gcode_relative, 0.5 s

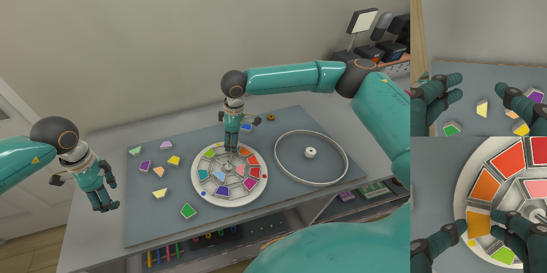R 515 -83 66, 0 0 -100, -80 59 0, 28, tips 0 -23 145, 12 23 146, -12 22 147. L 455 314 119, 0 0 -100, 99 -12 0, 42, tips 0 30 146, 12 -29 147, -12 -28 146. Base. Camera 117 127 591, 65 -19 -73, -37 -93 -9

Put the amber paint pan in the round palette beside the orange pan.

T1 G91 G1 X-0.5 Y-0.5 Z-17.0 A0.0 B0.0 C0.8 S13.1
T2 G91 G1 X0.0 Y0.0 Z0.0 A0.0 B0.0 C0.0 S41.8
